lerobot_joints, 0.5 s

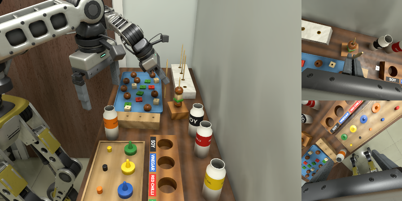R joints 111 25 -91 76 -70 97 -113, 497 -100 261, 1 9 -100, -24 -97 -9, 110. L joints 96 38 -94 89 -118 76 70, 606 205 157, 55 14 -82, 25 -97 0, 4. Torso joints 391. Base. Camera 743 -558 551, -21 82 -53, 97 25 0
{"right_j1.pos": 111.1, "right_j2.pos": 25.2, "right_j3.pos": -91.4, "right_j4.pos": 76.4, "right_j5.pos": -70.4, "right_j6.pos": 97.1, "right_j7.pos": -112.8, "right_grip.pos": 100, "left_j1.pos": 95.8, "left_j2.pos": 37.8, "left_j3.pos": -94.0, "left_j4.pos": 89.4, "left_j5.pos": -117.7, "left_j6.pos": 76.1, "left_j7.pos": 69.9, "left_grip.pos": 3, "t1.pos": 391.4, "forward.pos": 0.0, "left.pos": 0.0, "turn_left.pos": 0.0}

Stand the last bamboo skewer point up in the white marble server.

{"right_j1.pos": 110.5, "right_j2.pos": 25.5, "right_j3.pos": -91.7, "right_j4.pos": 77.2, "right_j5.pos": -70.7, "right_j6.pos": 96.4, "right_j7.pos": -112.6, "right_grip.pos": 100, "left_j1.pos": 91.9, "left_j2.pos": 45.8, "left_j3.pos": -92.1, "left_j4.pos": 77.5, "left_j5.pos": -115.2, "left_j6.pos": 66.1, "left_j7.pos": 51.7, "left_grip.pos": 0, "t1.pos": 397.6, "forward.pos": 0.0, "left.pos": -0.1, "turn_left.pos": 0.0}
